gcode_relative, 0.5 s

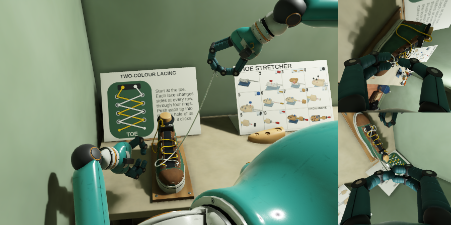R 474 -148 385, 62 46 -64, 35 57 75, 0, tips 0 -8 130, 12 4 131, -12 2 131. L 545 61 115, 37 -78 -50, 27 -43 86, 13, tips 0 16 130, 12 -15 131, -12 -14 131. Base. Camera -125 320 613, 79 -42 -44, -49 -87 -5

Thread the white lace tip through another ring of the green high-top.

T1 G91 G1 X8.0 Y7.9 Z34.7 A18.7 B9.5 C-21.2 S0.0
T2 G91 G1 X0.0 Y0.0 Z0.0 A0.0 B0.0 C0.0 S13.2
